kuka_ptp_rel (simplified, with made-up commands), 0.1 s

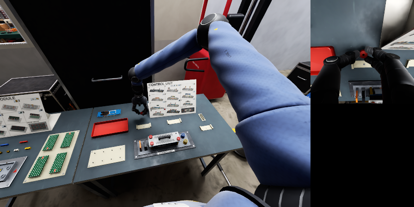R joints 104 15 -128 95 -54 9 -95, 785 -32 83, 2 0 -100, -10 -100 0, 11, tips 0 -17 176, 15 16 178, -15 17 178. Torso joints 810. Base. Head -12 43. Camera 140 -20 781, 71 -15 -69, -20 -98 0

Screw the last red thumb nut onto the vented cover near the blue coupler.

PTP_REL {A1 1.49, A2 1.69, A3 -1.17, A4 3.60, A5 0.82, A6 -0.82, A7 -4.90}
GRIP(0.0)
